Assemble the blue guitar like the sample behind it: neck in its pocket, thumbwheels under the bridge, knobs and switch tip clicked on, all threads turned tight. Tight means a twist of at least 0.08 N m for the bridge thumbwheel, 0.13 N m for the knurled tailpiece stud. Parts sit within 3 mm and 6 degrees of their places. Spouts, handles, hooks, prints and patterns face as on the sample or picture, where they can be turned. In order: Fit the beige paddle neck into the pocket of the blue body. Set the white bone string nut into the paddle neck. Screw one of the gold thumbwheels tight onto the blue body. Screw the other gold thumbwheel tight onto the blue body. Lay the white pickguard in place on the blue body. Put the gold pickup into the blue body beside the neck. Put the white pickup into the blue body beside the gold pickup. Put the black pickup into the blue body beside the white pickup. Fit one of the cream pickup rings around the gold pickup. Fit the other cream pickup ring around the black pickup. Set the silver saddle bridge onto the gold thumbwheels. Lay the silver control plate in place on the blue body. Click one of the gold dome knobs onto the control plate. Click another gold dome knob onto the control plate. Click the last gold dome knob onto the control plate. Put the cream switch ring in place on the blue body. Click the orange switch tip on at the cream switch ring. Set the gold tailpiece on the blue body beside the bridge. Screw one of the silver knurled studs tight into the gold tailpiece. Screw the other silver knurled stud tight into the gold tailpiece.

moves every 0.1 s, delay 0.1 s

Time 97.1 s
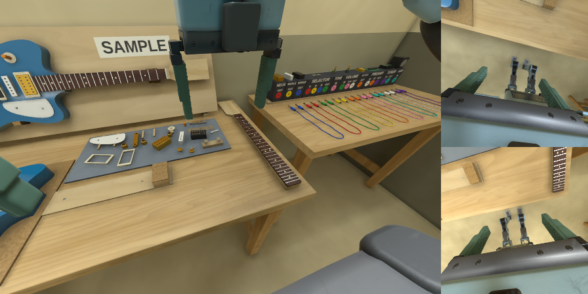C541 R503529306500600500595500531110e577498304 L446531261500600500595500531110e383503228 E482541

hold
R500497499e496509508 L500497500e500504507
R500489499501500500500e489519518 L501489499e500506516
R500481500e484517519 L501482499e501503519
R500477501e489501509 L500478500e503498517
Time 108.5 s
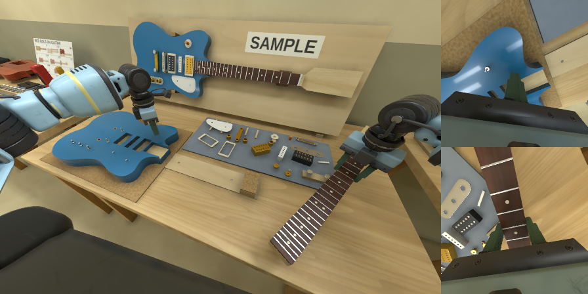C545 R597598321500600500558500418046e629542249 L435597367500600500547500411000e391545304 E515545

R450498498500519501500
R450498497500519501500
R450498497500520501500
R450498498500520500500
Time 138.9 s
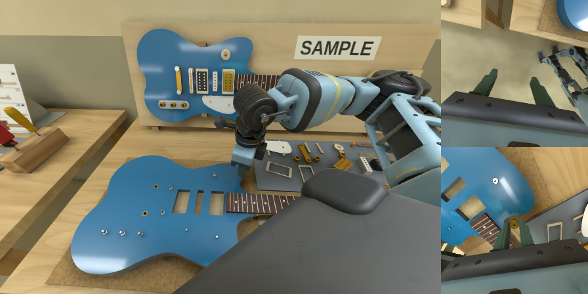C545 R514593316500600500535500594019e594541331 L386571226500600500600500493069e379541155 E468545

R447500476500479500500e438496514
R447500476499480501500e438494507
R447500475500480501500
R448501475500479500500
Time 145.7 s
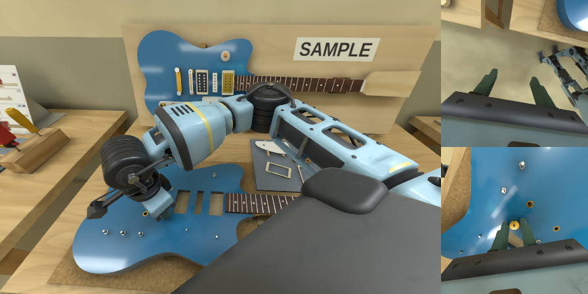C545 R461604291500600500422500563025e528547330 L386572227500600500600500493069e379541155 E468545

R500500500499447500500
R500499500499442500500
R500499500500441501500e500496500
R499500500500441501500
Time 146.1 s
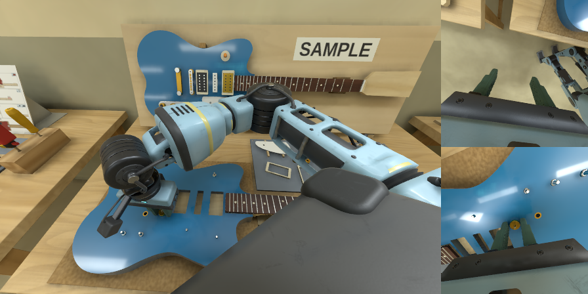C545 R461604291501600500400501500025e528547330 L386572227500600500600500493069e379541155 E468545

R500500500500441500500
R500500500500441500500
R500500500500441501500
R500500500499440501500
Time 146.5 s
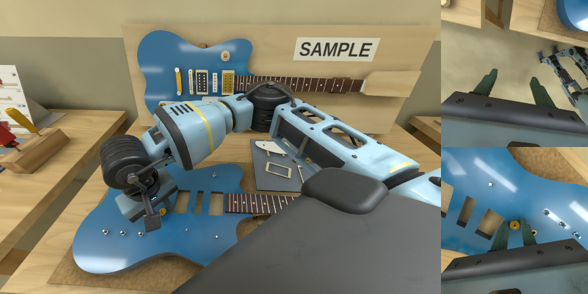C545 R461604291500600500437500422025e528546330 L386572227500600500600500493069e379541155 E468545

R500500500499441500500
R500500500500441500500e499497500
R500500500500441500500
R500500500500441500500
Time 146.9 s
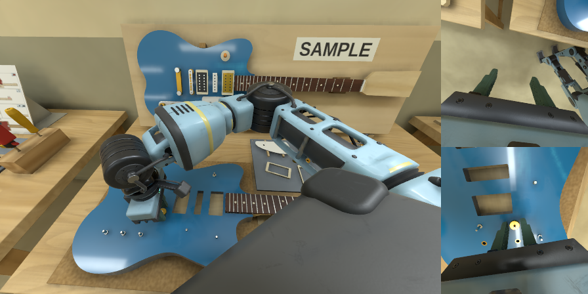C545 R461604290500600500522500402025e528546330 L386572227500600500600500493069e379541154 E468545

R500500500500441501500
R500500500500441501500
R500500500500441500500
R500500500500440500500e500497500
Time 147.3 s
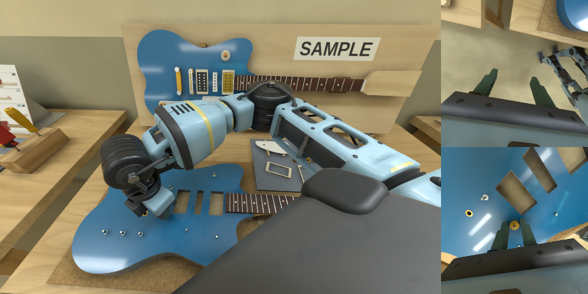C545 R461603290500600500589500455025e528546330 L386572227500600500600500493069e379541155 E468545

R500500500499441500500
R500500500500441500500
R500500500500441500500
R500500500500440500500
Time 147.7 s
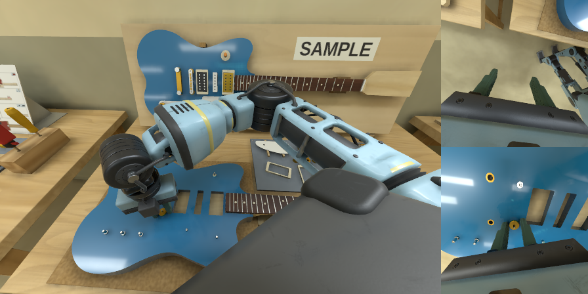C545 R461603290500600500591500541025e528546330 L386572227500600500600500493069e379541155 E468545

R500500500500441500500
R500500500500441500500e500497500
R500500500499441500500
R500500500499441500500
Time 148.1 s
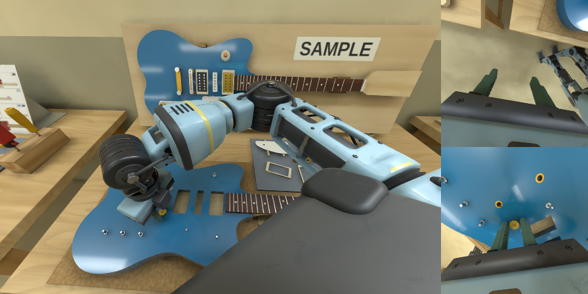C545 R461603290500600500525500597025e528545330 L386572227500600500600500493069e379541155 E468545

R500500500500454500475
R500500500500478500500
hold
hold
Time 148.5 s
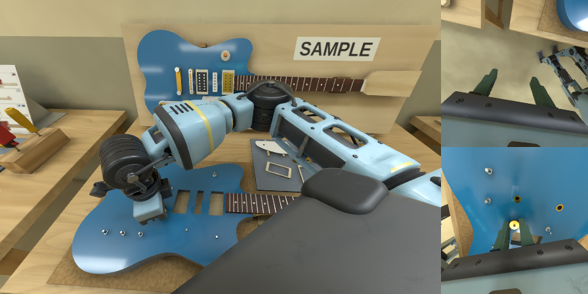C545 R461604290500600500462500593020e528546330 L386572227500600500600500493069e379541155 E468545

R500500500500513500500
R500500500500537500500
R500500500500554500500e500498500
R500500500500558500500
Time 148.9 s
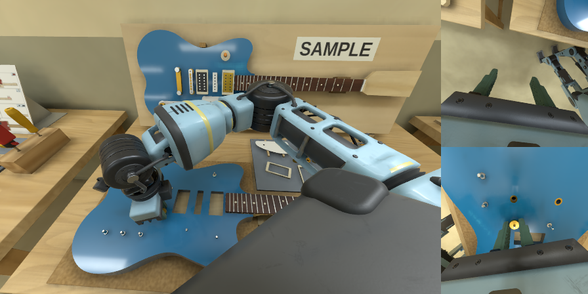C545 R461604290500600500487500599019e528546330 L386572227500600500600500493069e379541155 E468545

R500500501500559500500
R500500501500560500500
R500500501501560499500
R500500501500559499500e500498500
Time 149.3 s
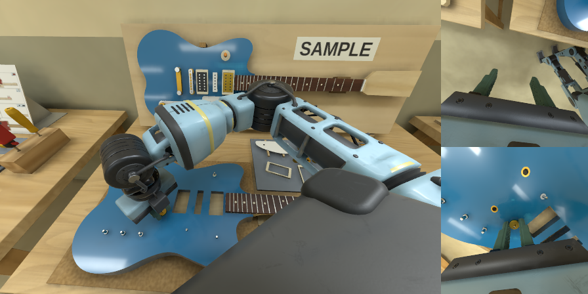C545 R461603290500600500568501573019e529546330 L386572227500600500600500493069e379541155 E468545

R500500501500559500500
R500500501501560499500
R500500501501559499500
R500500501500559500500
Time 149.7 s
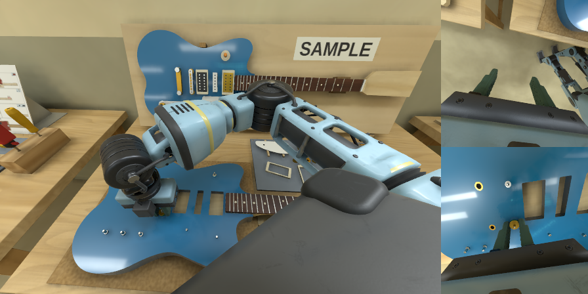C545 R461604290500600500600500493019e528546330 L386572227500600500600500493069e379541155 E468545

R500500501500560499500e500498500
R500500501500559499500
R501500501501559499500
R501500501500560499500
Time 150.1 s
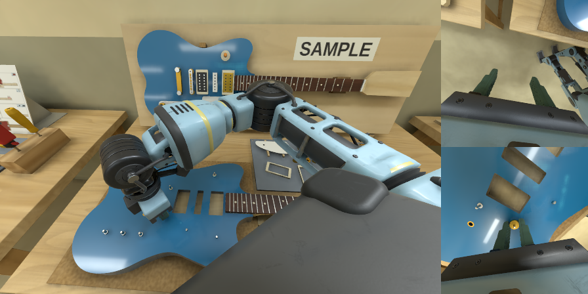C545 R461604290500600500557500418019e528546330 L386572227500600500600500493069e379541155 E468545

R501500501500559499500
R501500501500559499500
R501501500500559499500e500498500
R501501500500559499500
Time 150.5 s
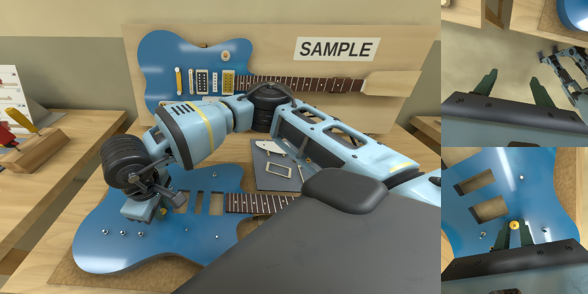C545 R461604290500600500472500404019e529547330 L386572227500600500600500493069e379541155 E468545

R501501500500560499500
R501501500500559499500
R500501500500559499500
R500501500500559499500e498499499
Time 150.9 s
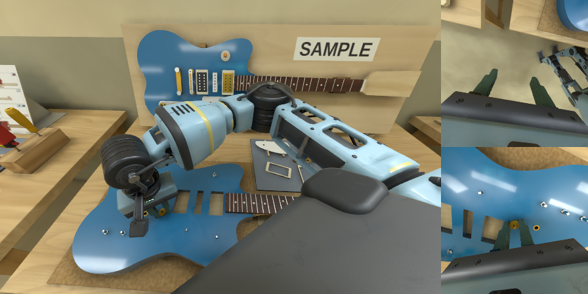C545 R461604291500600500408500461019e528547330 L386572227500600500600500493069e379541155 E468545

R500501500500560499500
R500501500500560499500
R500501500500546499500
R500501500500522500500
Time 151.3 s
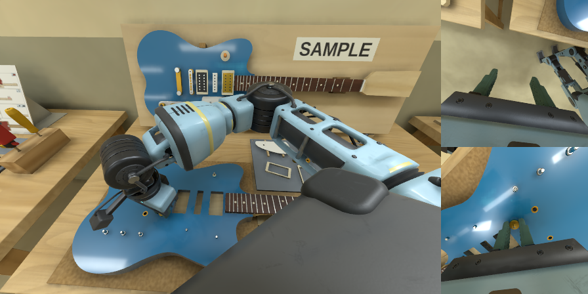C545 R461604291500600500412500548019e528547330 L386572227500600500600500493069e379541155 E468545

hold
hold
R500501500500499499510
R500501500500499500506
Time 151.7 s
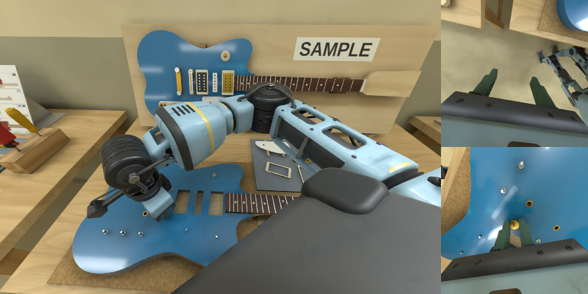C545 R461604291500600500423500564019e528547330 L386572227500600500600500493069e379541155 E468545

hold
R500500500500500500500
R500499500500496500500
R500499500500476500500
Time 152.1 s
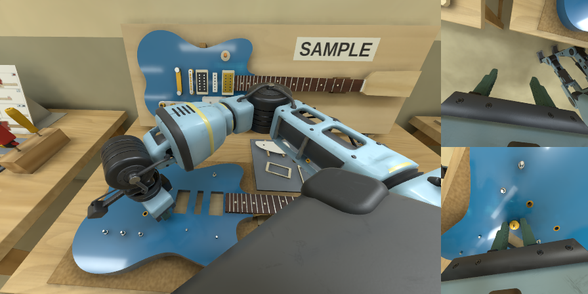C545 R461604291500600500423500564025e528547330 L386572227500600500600500493069e379541155 E468545

R500499500500455500500
R500500500500446500500
R499500500500444500500e499496500
R499500500500444500500
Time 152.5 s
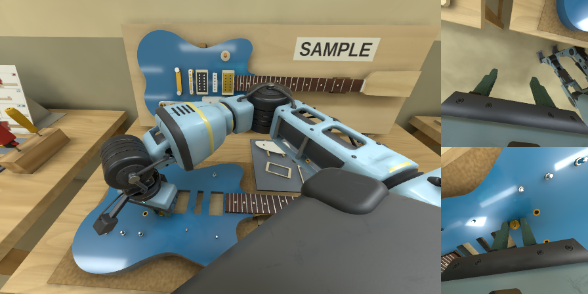C545 R461604291500600500401500514025e528547330 L386572227500600500600500493069e379541155 E468545

R500499500500443500500
R500499500499443500500
R500500500499444500500
R500500500500444501500
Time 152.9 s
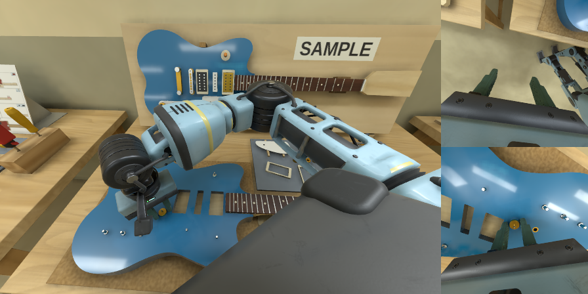C545 R461603290500600500424500435025e528546330 L386572227500600500600500493069e379541155 E468545

R500500500500443501500e501498500
R500500500500443500500
R500500500500444500500
R500501500500444500500
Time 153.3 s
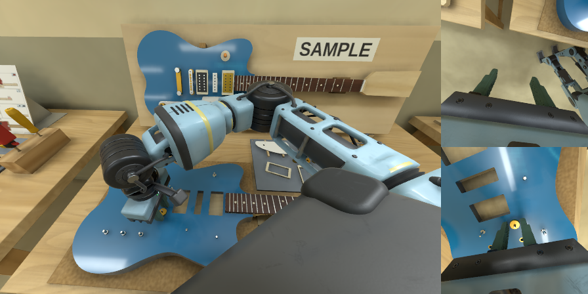C545 R461604291500600500499500400025e528546330 L386572227500600500600500493069e379541155 E468545

R500500500500444501500
R500500500500443500500
R500500500500443500500e501497501
R500500500499443500500
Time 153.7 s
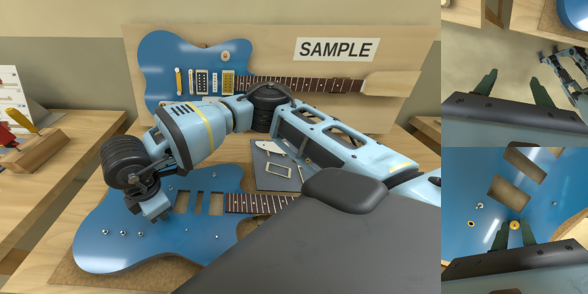C545 R461604290500600500581500442025e528546330 L386572227500600500600500493069e379541155 E468545

R500500500499444500500
R500499500500444500500
R500500500500444500500
R500500500500444500500
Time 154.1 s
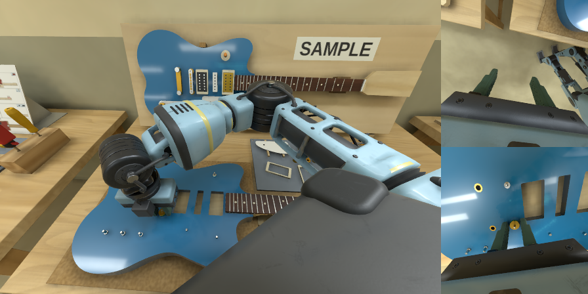C545 R461603290500600500599500512025e528546330 L386572227500600500600500493069e379541154 E468545

R500500500500444501500e502497501
R500500500500443501500
R500500500500443500500
R500500500500444500500
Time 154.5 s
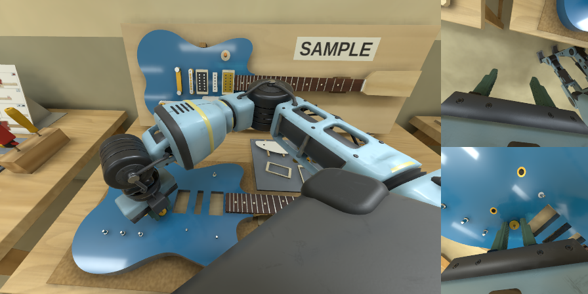C545 R461603290500600500556500583025e528545330 L386572227500600500600500493069e379541155 E468545

R500500500500444500500
R500500500500444500475
R500500500500460500500
R500500500500483500500
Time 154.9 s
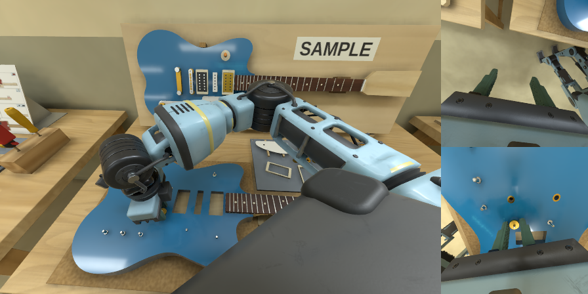C545 R461603290500600500475500597020e528546330 L386572227500600500600500493069e379541155 E468545

hold
R500500500500501500500
R500500500500518500500
R500500500500542500500e500497500
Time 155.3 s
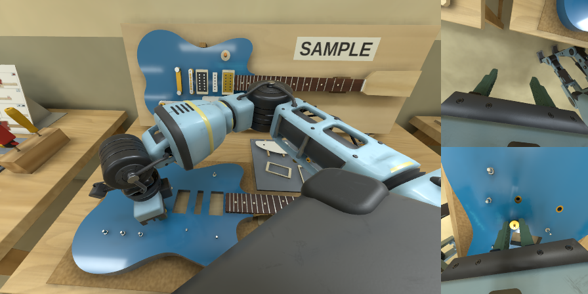C545 R461603290500600500461500592020e528546330 L386572227500600500600500493069e379541155 E468545

R500500500500556499500
R500500500500559499500
R500500500500559500500
R500500500500559500500
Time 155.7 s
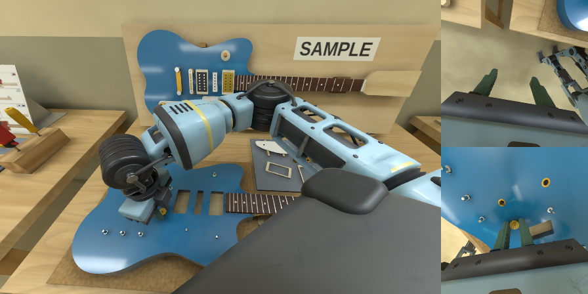C545 R461603290500600500534500594020e528545330 L386572227500600500600500493069e379541155 E468545

R500501501500559500500e500498500
R500501501500559500500
R500501501500559499500
R500501500500559499500
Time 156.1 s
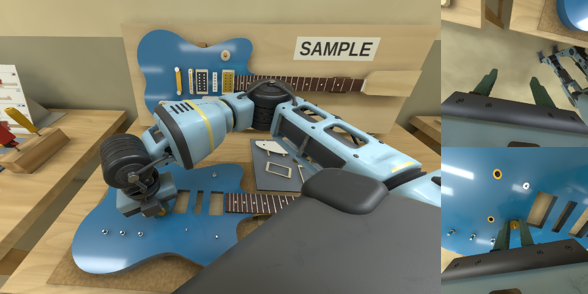C545 R461603290500600500594500533020e528545330 L386572226500600500600500493069e379541155 E468545

R500501500501560499500
R500501500501560499500
R500501501500559500500e499498499
R500501501500559500500
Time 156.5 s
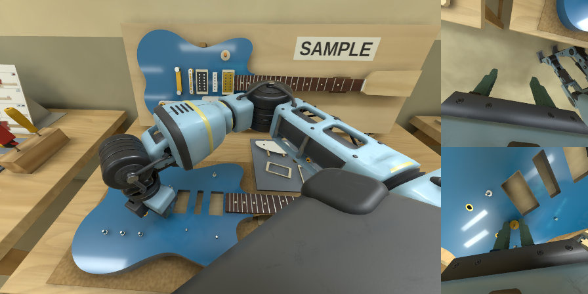C545 R461603290500600500585500447020e528546330 L386572226500600500600500493069e379541155 E468545

R500501501500559500500
R500501500500559499500
R500501500500560499500
R500501500500560500500
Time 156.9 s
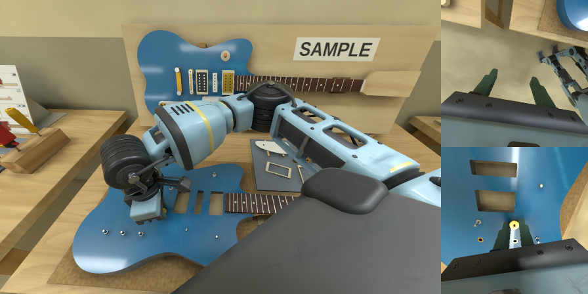C545 R461604290500600500513500401020e528546330 L386572227500600500600500493069e379541155 E468545

R500501501500559500500e500498500
R500501501500559500500
R500501500500560500500
R500501500500560499500
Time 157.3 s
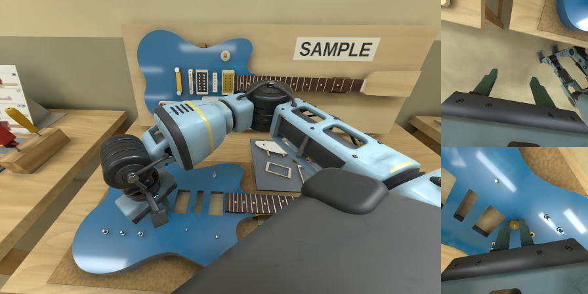C545 R461604291500600500431500428020e528546330 L386572227500600500600500493069e379541155 E468545

R500501500500559499500
R500501500500559500500
R500501500500559499500e500498500
R500501500500559499500
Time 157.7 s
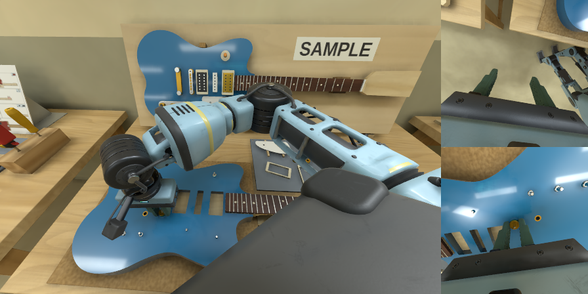C545 R461604290500600500400500509020e528547330 L386572227500600500600500493069e379541155 E468545

R500501500500541499500
R500501500500518500500
hold
hold
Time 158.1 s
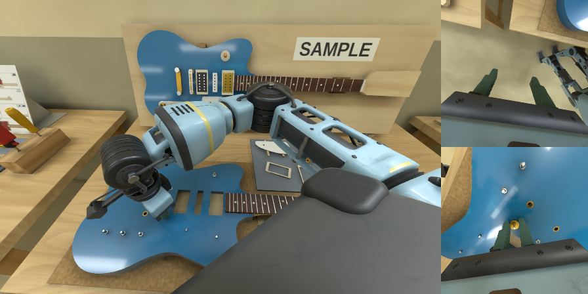C545 R461604290500600500423500563020e528547330 L386572227500600500600500493069e379541155 E468545

R500501500500499499510
R500501500500499500505
hold
hold
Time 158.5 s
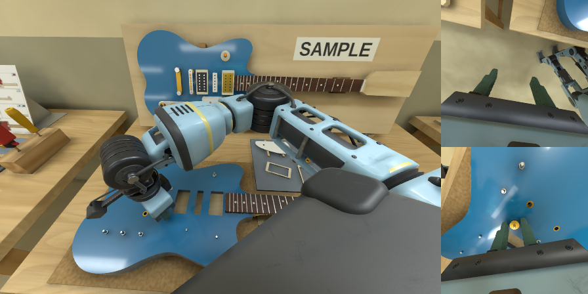C545 R461604290500600500423500564025e528547330 L386572227500600500600500493069e379541155 E468545

hold
R500499500500484500500
R500499500500463500500
R500500500500450500500
